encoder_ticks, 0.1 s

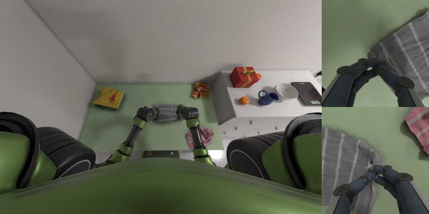R joints -10 -19 117 10 -59 165, 400 -150 863, 0 0 -100, -92 -38 0, 0, tips 0 -7 145, 12 5 147, -12 4 146. L joints -26 -16 115 11 -60 163, 384 51 863, 0 0 -100, 76 -65 0, 0, tips 0 3 145, 12 -5 147, -12 -1 146. Torso joints 699. Base. Head 0 64. Camera 92 0 1683, 43 0 -90, 0 -100 0
1938,1833,3382,2157,1371,3929,0,0,-7,145,12,5,147,-12,4,146,1748,1869,3354,2168,1364,3908,0,0,3,145,12,-5,147,-12,-1,146,699,0,0,2048,2049,2778

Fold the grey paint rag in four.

1943,1848,3369,2156,1375,3929,0,0,13,135,12,-13,139,-12,-10,139,1757,1894,3342,2161,1352,3919,0,0,-16,134,12,10,139,-12,12,139,699,0,0,2048,2050,2778
